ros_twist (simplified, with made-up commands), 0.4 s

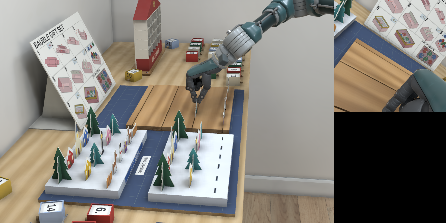R 578 -222 74, 11 -2 -99, 97 -22 11, 0, tips 15 38 124, 17 50 125, 7 44 71, -10 41 63, -21 39 56. Base. Camera 498 1237 654, 11 -91 -39, -99 -11 -2

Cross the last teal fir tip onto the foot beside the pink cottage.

twist: {linear: {x: -0.004, y: 0.026, z: 0.052}, angular: {x: 0.00, y: 0.01, z: 0.21}}
gripper: {position: 0.000}
thumb: {thumb_x: 0.000, thumb_y: 0.000, thumb_z: 0.000}
index: {index_x: 0.000, index_y: 0.000, index_z: 0.000}
middle: {middle_x: 0.000, middle_y: 0.000, middle_z: -0.010}
ring: {ring_x: 0.000, ring_y: 0.000, ring_z: -0.011}
little: {little_x: -0.001, little_y: 0.001, little_z: -0.006}
cmd_vel: {linear: {x: 0.000, y: 0.000}, angular: {z: 0.000}}
